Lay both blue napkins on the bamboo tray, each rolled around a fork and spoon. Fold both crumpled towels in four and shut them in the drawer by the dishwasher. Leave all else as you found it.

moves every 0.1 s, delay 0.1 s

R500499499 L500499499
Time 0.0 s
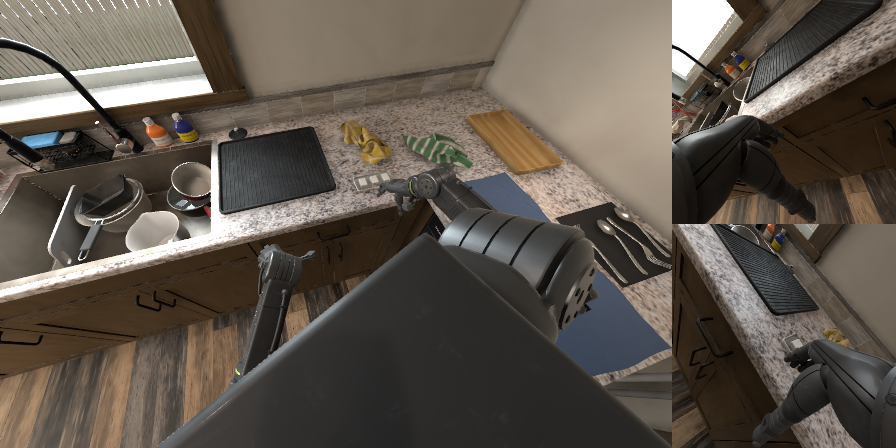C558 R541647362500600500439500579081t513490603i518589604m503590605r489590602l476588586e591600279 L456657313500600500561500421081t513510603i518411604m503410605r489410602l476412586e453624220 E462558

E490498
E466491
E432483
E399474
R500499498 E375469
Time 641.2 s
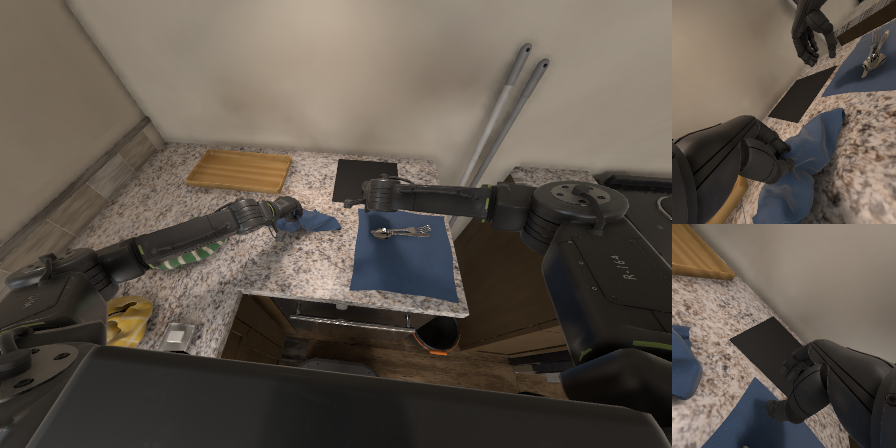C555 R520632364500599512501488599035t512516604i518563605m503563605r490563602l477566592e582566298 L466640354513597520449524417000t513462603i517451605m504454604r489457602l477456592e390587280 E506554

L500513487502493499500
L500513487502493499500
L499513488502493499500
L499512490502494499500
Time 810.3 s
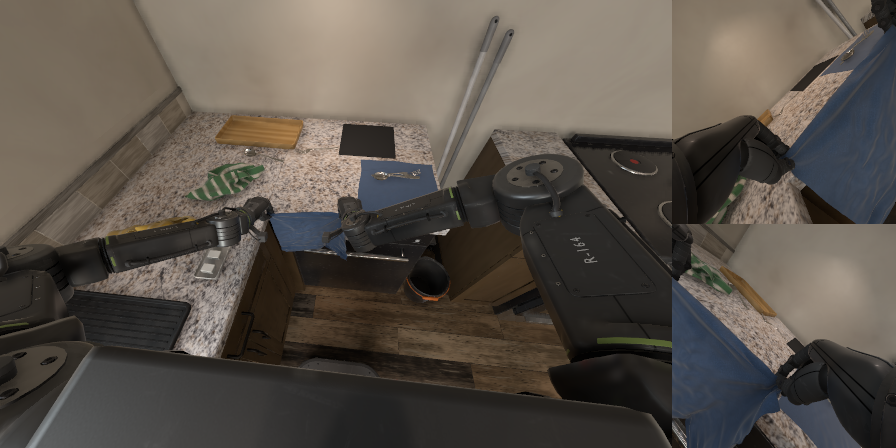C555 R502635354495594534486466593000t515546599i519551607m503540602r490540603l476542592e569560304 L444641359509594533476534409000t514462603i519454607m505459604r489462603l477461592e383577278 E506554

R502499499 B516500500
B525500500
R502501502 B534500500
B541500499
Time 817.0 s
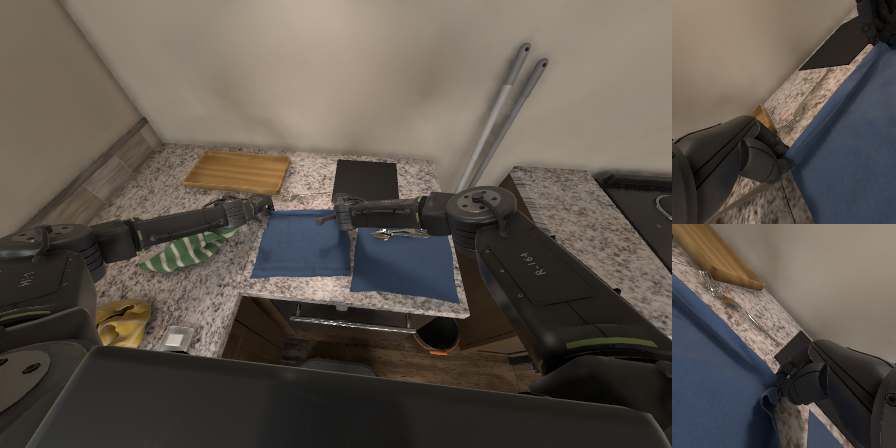C555 R499652370498598520490480597000t515546599i519551607m503540602r490540603l476542592e557574303 L440652369505598520476520405000t514462603i519454607m505459604r489462603l477461592e390577287 E506554

hold
hold
hold
hold
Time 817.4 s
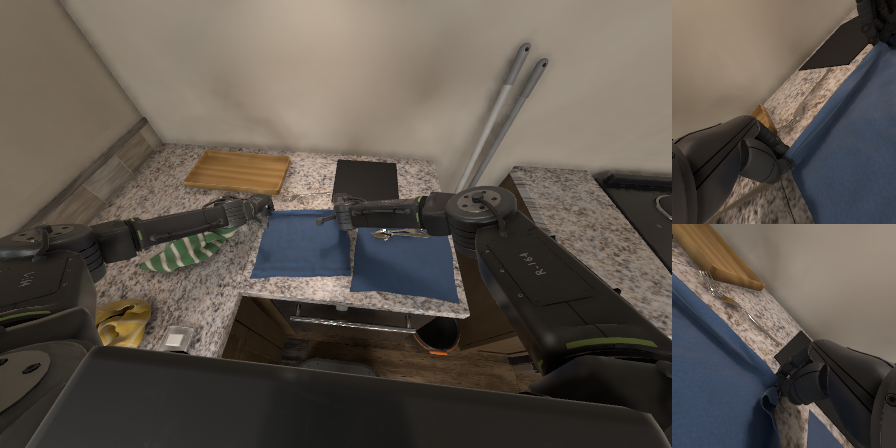C555 R499652370498598520490480597000t515546599i519551607m503540602r490540603l476542592e557574303 L440652369505598520476520405000t514462603i519454607m505459604r489462603l477461592e390577287 E506554

hold
hold
hold
hold
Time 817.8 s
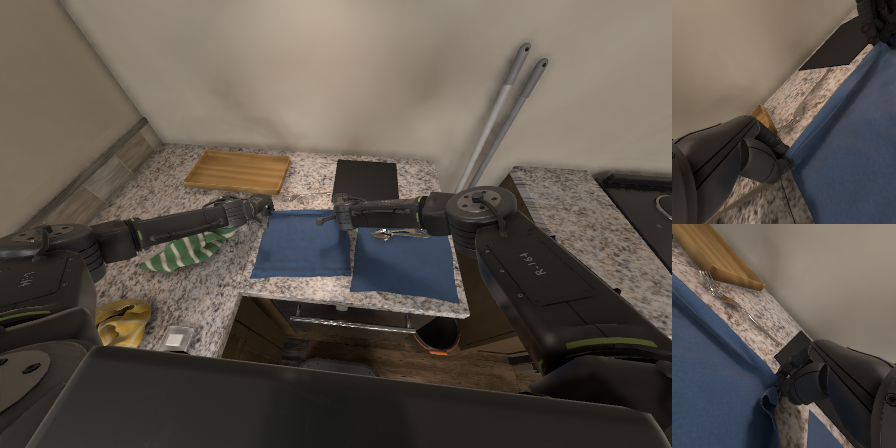C555 R499652370498598520490480597000t515546599i519551607m503540602r490540603l476542592e557574303 L440652369505598520476520405000t514462603i519454607m505459604r489462603l477461592e390577287 E506554

hold
hold
hold
hold
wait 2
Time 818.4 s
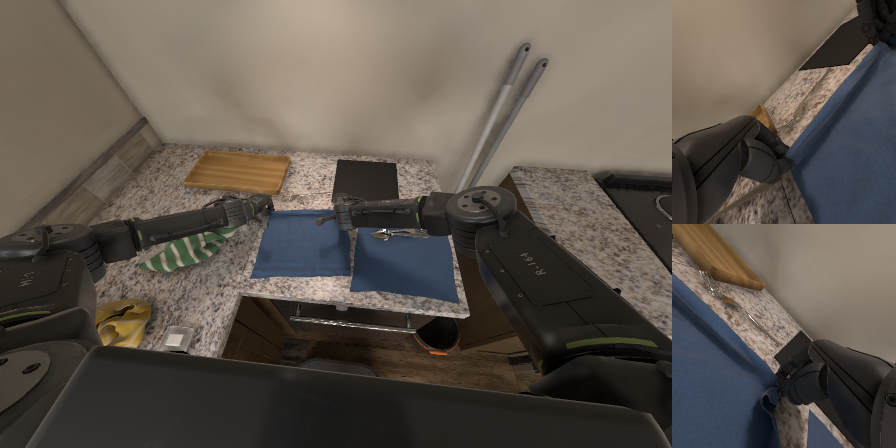C555 R499652370498598520490480597000t515546599i519551607m503540602r490540603l476542592e557574303 L440652369505598520476520405000t514462603i519454607m505459604r489462603l477461592e390577287 E506554

hold
hold
hold
hold
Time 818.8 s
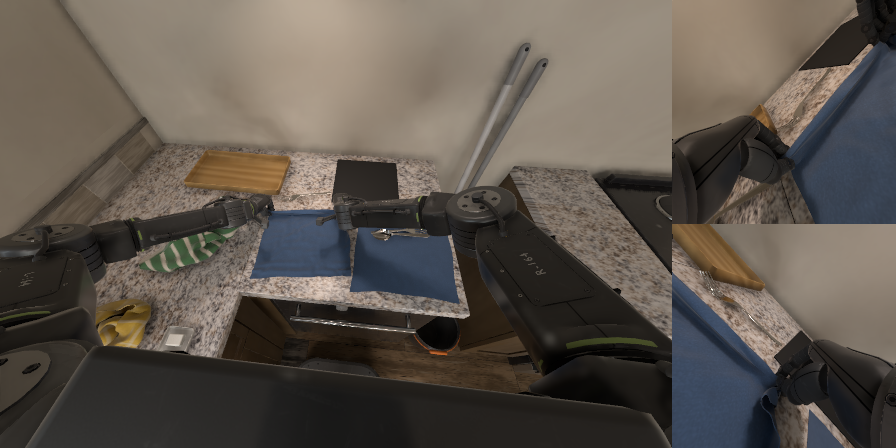C555 R499652370498598520490480597000t515546599i519551607m503540602r490540603l476542592e557574303 L440652369505598520476520405000t514462603i519454607m505459604r489462603l477461592e390577287 E506554

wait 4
Rt502519487i497476489 Lt504471482l500499500
R501500499499500500500t501511494i498481492m501500500r500503500l500502500 Lt502479489i497518492m499504498r500497500l500497500
Rt499494502i498493497m500507502r500507500l500506500 Lt500498498i499503498m499495500r499490500l500493500
Rt497486505i497497498m500508503r500506499l500507500 Lt499505502i499500499m499495502r500495499l500492500
R501499499t497477505i495504499m500514503r500513501l500509500 L501499500499500500500t498513502i498494498m499488502r500489500l500489500
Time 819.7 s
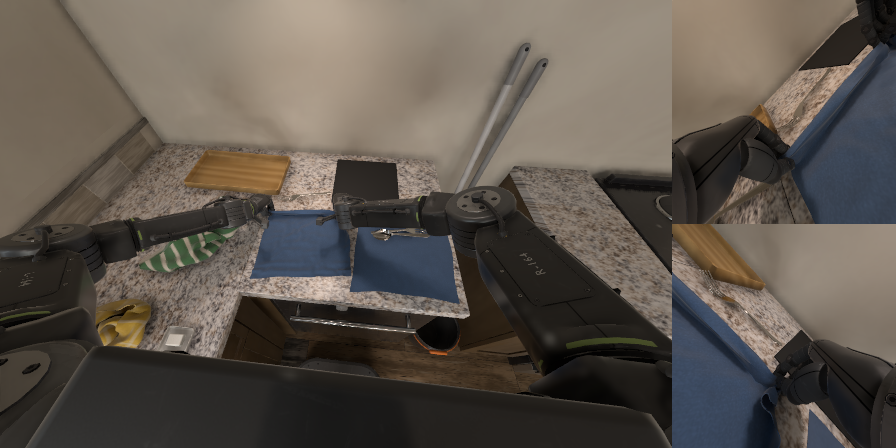C555 R499652371498598520490480598000t516546599i523549606m503541603r490542602l476544592e556574303 L440652369505598520476520405000t514462603i520453607m504458604r489459602l477458592e390577287 E506554

R501498499t497478506i497498498m500511503r500505500l500505500 Lt498511503i498498498m499493502r501495500l500495500
R501498500t497478503i498504499m500513502r500508500l500506500 L501498500t499512501i499492499m499491500r500491500l500493500
R501496501t499495501i500502500m500503500r500502499 L500495501t500503500i500498500m500499500r500497500l500497500
R503487504t500496500i500508501m500505500r500508500l500508500 L498486504t501505500i500493501m500495500r500492500l500493500
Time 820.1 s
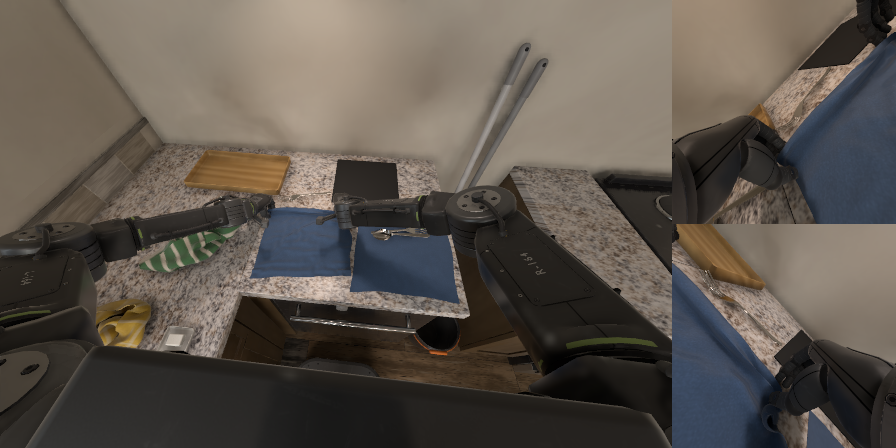C555 R499652371498598519490481598016t512524605i517551605m503554606r490551602l476552592e556574303 L440652370505598519476519405012t512474605i517449605m503448606r490450602l477449592e391577288 E506554

R505476506t501502499i501503500m500500499r500503500l501504500e504482505 L496476507t501501500i500498501m500499500r500497500l500496500
R508468506499501500500t501496499i500507500m500506499r500507500l501508500 L496469507499499500500t500506500i500493500m500493500r500492500l500492500
R510467505497503500500t501500500i500501500m500501500r500501500l500502500 L498467505498497501500t500501500i500499500m500499500r500499500l500498500
R512470502495505500500t500495500i500505500m500505500r500505500l500505500 L500469503495495501500t500506500i500494500m500494500r500494500l500494500
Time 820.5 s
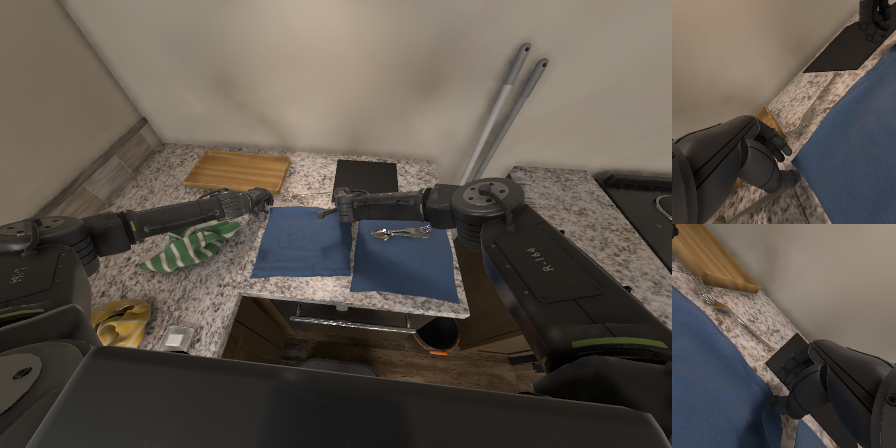C555 R500646373498598519491481598024t512521604i518557605m503557605r489558602l477559592e558569304 L439646372505598519476519405021t513477605i517444606m503444605r489443602l477442592e389573288 E506554

R514473501493507500500 L502473502494493502500e502481509
R513478500493507500500 L502479501493493501500
R510484500494505500500 L502485500494494501500
R506491499496503500500 L501491499
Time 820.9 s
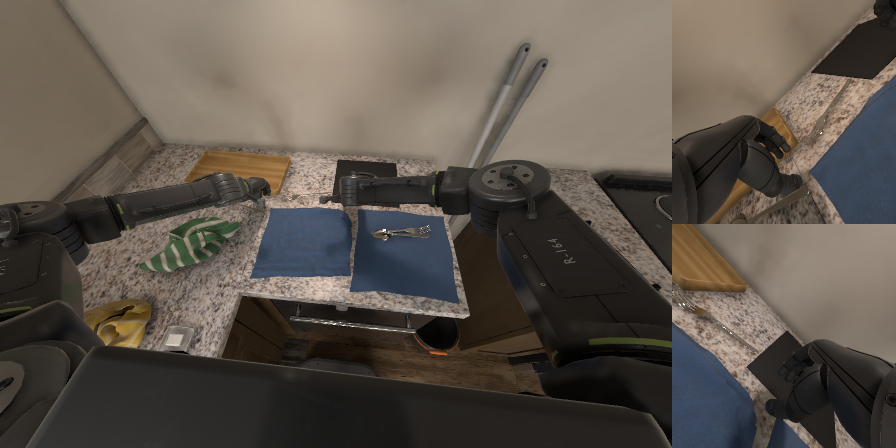C555 R504637374499599513497487599033t512517604i518562605m503562605r489562602l477564592e561563305 L439637373503599513482513403032t513483605i517438606m503438605r489438602l477436592e389567290 E506554

hold
hold
hold
hold
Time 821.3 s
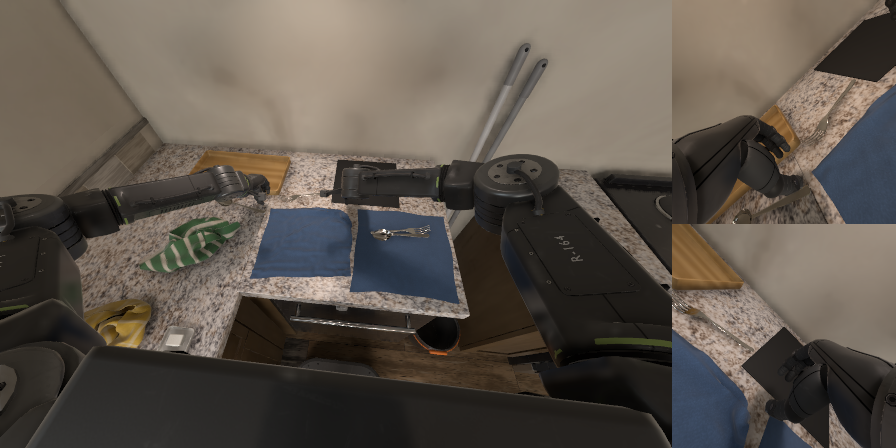C555 R505635373500600509500491600033t512516604i518562605m503562605r489563602l477564592e562561305 L439635373502600510485510402033t513483605i517438606m503438605r489437602l477436592e389566291 E506554

B497500500
B488500500
B474500499
B460500499
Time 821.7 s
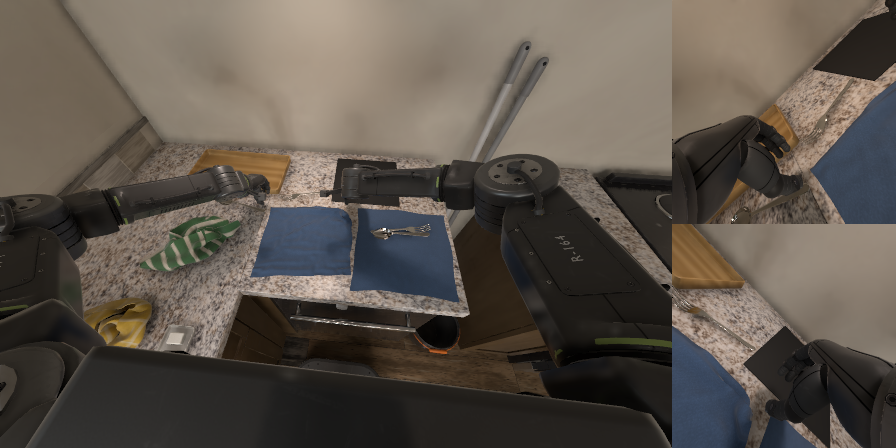C555 R505636372499600509500491600033t512516604i518562605m503562605r489563602l477564592e562561304 L438635372502600509485509402033t513483605i517438606m503438605r489437602l477436592e389565290 E506554

R501495493 B449500499
B441500499
B435500498
B433500498
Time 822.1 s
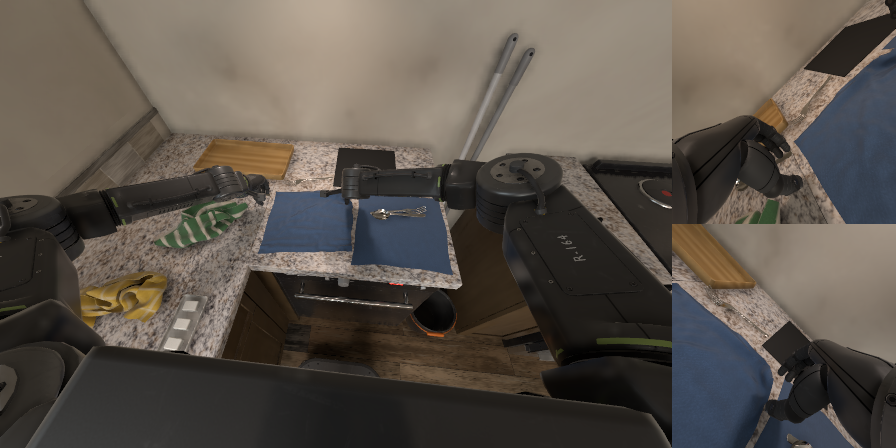C555 R505634373500600510500490600033t512516604i518562605m503562605r489563602l477564592e563560309 L438634372502599510485510402033t513483605i517438606m503438605r489437602l477436592e389565294 E506554

B436500499
B441500499
B449500499
B459500499
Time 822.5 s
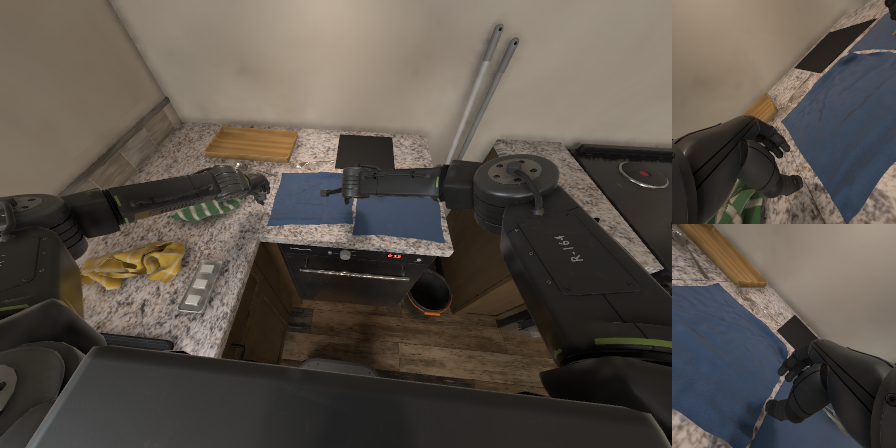C555 R505635374500600509500491600033t512516604i518562605m503562605r489563602l477564592e562561309 L439635373502599510485510402033t513483605i517438606m503438605r489437602l477436592e390566295 E506554

B472500499
B486500500
hold
hold
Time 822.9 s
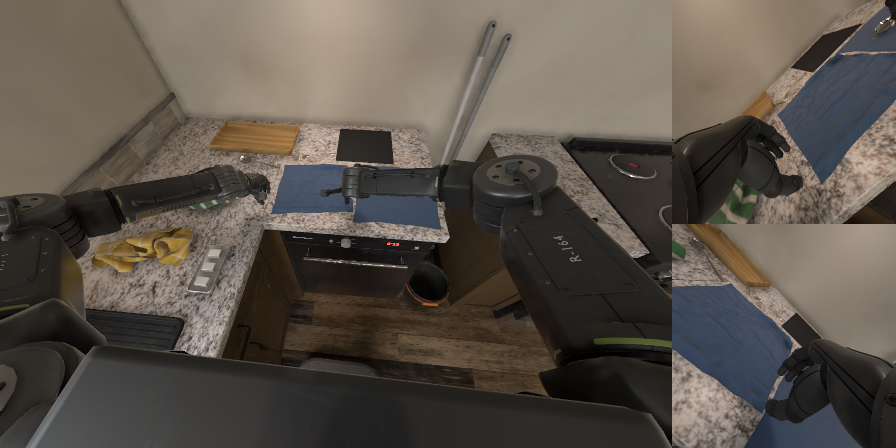C554 R505635375499600510500490600033t512516604i518562605m503562605r489563602l477564592e562561307 L439635374502599510485510402033t513483605i517438606m503438605r489437602l477436592e390566294 E506554

hold
hold
hold
hold
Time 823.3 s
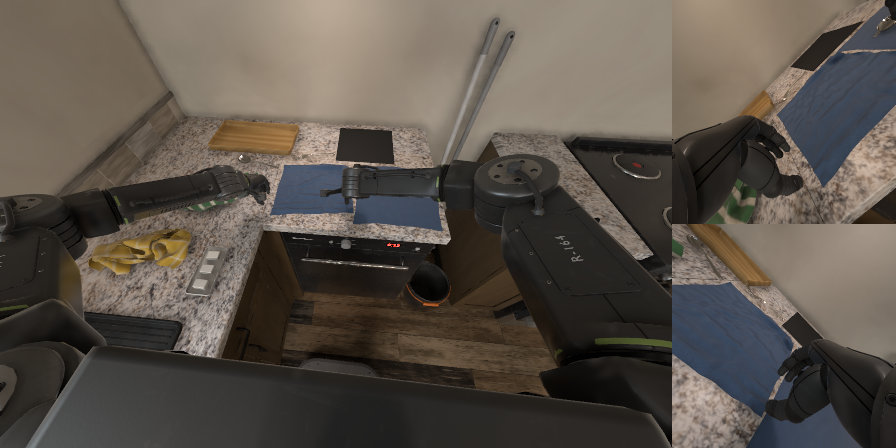C555 R505635373500600509500491600033t512516604i518562605m503562605r489563602l477564592e562561305 L439635373502600510485510402033t513483605i517438606m503438605r489437602l477436592e389565290 E506554

hold
hold
hold
hold
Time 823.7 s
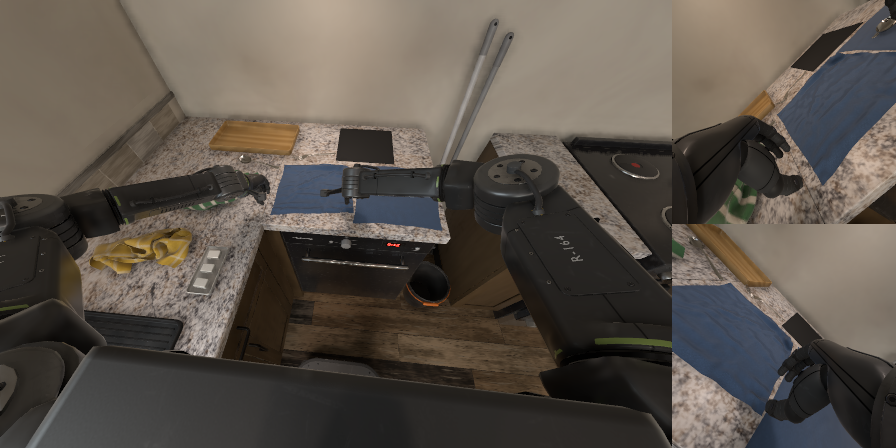C555 R505635374500600509500491600033t512516604i518562605m503562605r489563602l477564592e562561305 L439635373502600510485510402033t513483605i517438606m503438605r489437602l477436592e389566291 E506554

hold
hold
Lt500502500i500497500m500502499
Lt500509501i499489501m501513491r500507498l501503500
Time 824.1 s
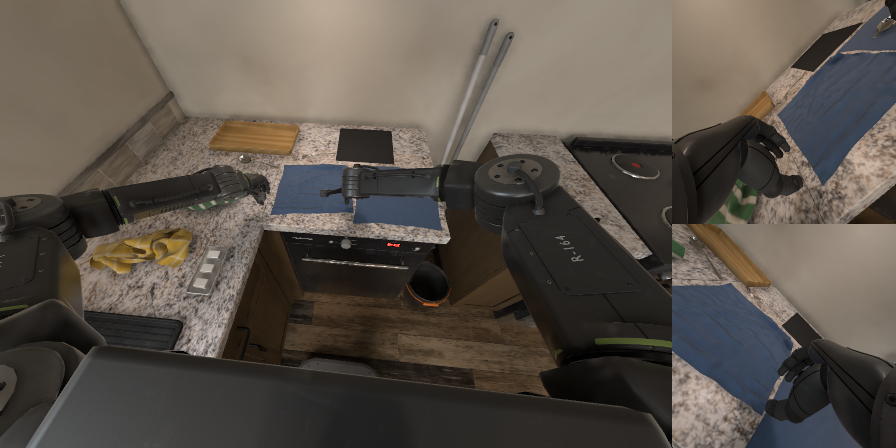C555 R505635374500600509500491600033t512516604i518562605m503562605r489563602l477564592e562561305 L439635373502599510485510402033t513483605i517438606m503438605r489437602l477436592e389566291 E506554

Lt500519500i497480500m501524476r501520485l503517494
Lt500523498i496478498m501522467r502529465l505529480
Lt500519497i496484497m501511470r502520459l505527463
Lt500511498m501501482r501508470l502514468
